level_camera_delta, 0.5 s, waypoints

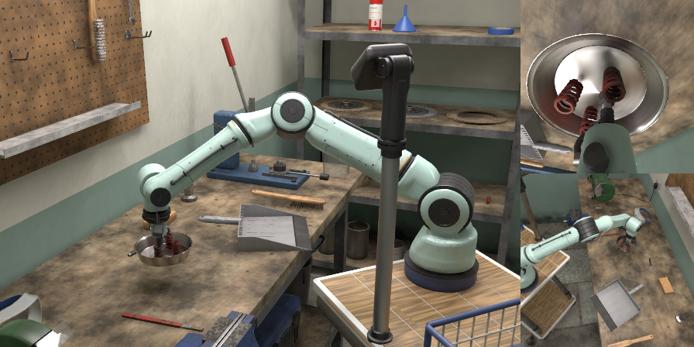R -270 704 1365, 1 100 0, -91 1 -41, 0. Camera 789, -1 34 94, 100 2 0

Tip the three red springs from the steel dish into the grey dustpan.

R552497542500474500500
